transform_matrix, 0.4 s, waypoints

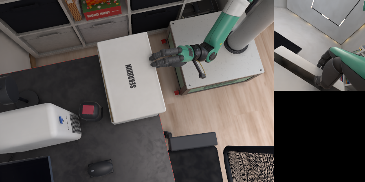R 487 199 893, 100 2 -9, 9 3 100, 30, tips 22 30 153, 30 79 155, 6 80 155. Camera 619 475 1840, -4 -19 -98, -98 21 0
matrix: -0.025 0.086 0.996 0.487 0.999 0.031 0.023 0.199 -0.029 0.996 -0.087 0.893; gripper: 0.030; thumb: 0.022 0.030 0.153; index: 0.030 0.079 0.155; middle: 0.006 0.080 0.155

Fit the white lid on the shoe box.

matrix: -0.022 0.067 0.998 0.488 0.999 0.026 0.021 0.200 -0.024 0.997 -0.067 0.888; gripper: 0.015; thumb: 0.023 0.049 0.148; index: 0.030 0.066 0.151; middle: 0.006 0.074 0.152
